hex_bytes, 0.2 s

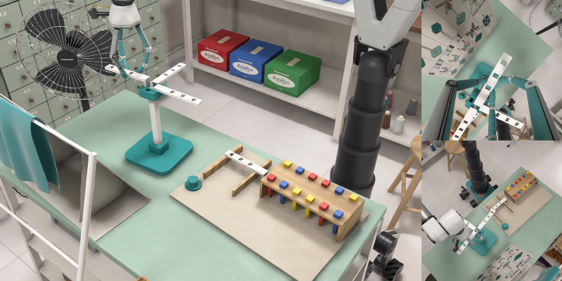R -250 634 1157, -6 100 -2, 51 4 86, 27, tips 0 -17 200, 17 12 200, -17 12 199. Base. Camera 907, -2 61 79, 100 2 0

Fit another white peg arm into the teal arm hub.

8007FB80E800800800EE8800800800800800800800800800800800800
